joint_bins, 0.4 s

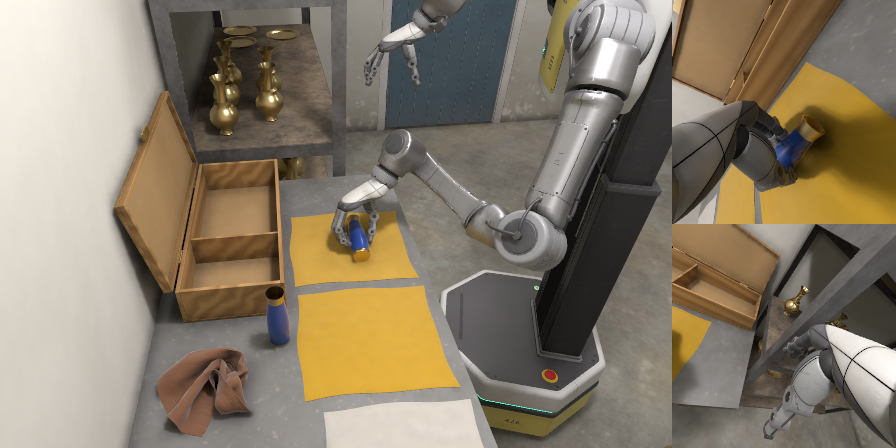R joints 95 38 -79 121 -119 90 -76, 487 8 279, 0 0 -100, 100 0 0, 104, tips 9 -10 133, 25 112 135, 7 113 135, -11 113 131. L joints 11 39 -41 116 -6 -97 59, 512 341 23, -11 32 -94, -94 -34 0, 34, tips 14 -24 134, 25 -71 136, 6 -76 135, -11 -74 132. Torso joints 787. Base. Camera 365 1200 742, 18 -77 -61, -98 -22 0

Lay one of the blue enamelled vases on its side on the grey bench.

128 128 128 128 128 128 128 255 128 128 128 128 128 128 128 128 128 128 128 128 128 128 128 128 128 128 128 88 129 142 131 129 120 130 128 124 129 128 125 128 128 128 128 128
